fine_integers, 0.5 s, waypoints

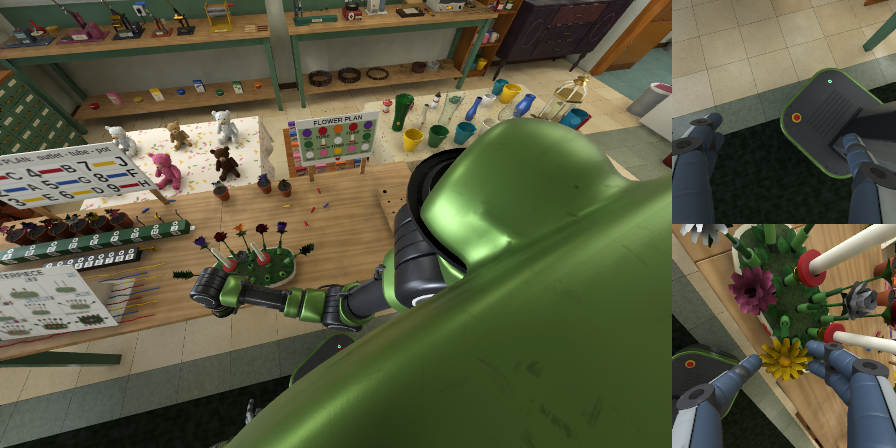R 483 40 1017, 38 -33 -87, 52 -70 49, 48, tips 0 -33 145, 12 31 146, -12 33 146. L 159 230 707, 30 -34 -89, -78 -62 -3, 126, tips 0 75 145, 12 -74 147, -12 -74 147. Base. Head -42 57. Camera 100 -60 1811, 40 -35 -85, -67 -75 0
48264,4032,101696,25198,8671,3535,4781,0,-3274,14512,1151,3144,14621,-1151,3291,14636,15907,22985,70677,25954,-12691,6456,12610,0,7517,14544,1152,-7407,14654,-1152,-7407,14654,0,0,0,-7288,9997

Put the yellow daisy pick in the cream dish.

48913,3657,100469,25203,8683,3546,3319,0,-2748,14433,1152,2857,14567,-1151,2917,14591,15883,22965,70689,25950,-12689,6460,12610,0,7517,14544,1152,-7410,14652,-1152,-7410,14652,-7,-3,-2,-7283,9997
